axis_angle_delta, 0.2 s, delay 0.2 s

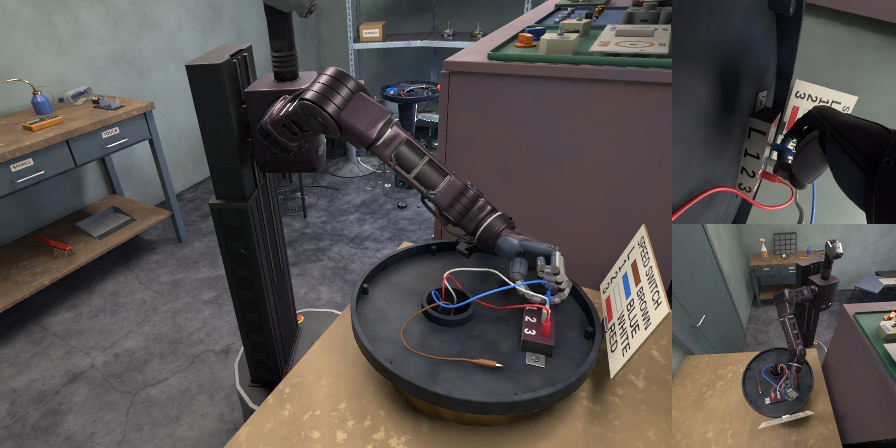R 547 -573 119, 12 -87 -48, 99 11 5, 0, tips 13 30 90, 15 46 93, 6 38 53, -9 36 47, -18 36 43. Base. Camera 351 -1117 575, -16 85 -51, 99 14 -7

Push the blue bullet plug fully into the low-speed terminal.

position: -0.2 -0.1 -1.3; rotation: 0.52 0.85 0.12 0.5; thumb: 0.5 2.4 -1.8; index: 0.6 -2.3 -2.1; middle: 0.0 0.0 0.0; ring: 0.0 0.0 0.0; little: 0.0 0.0 0.0
base: 0.0 0.0 0.0
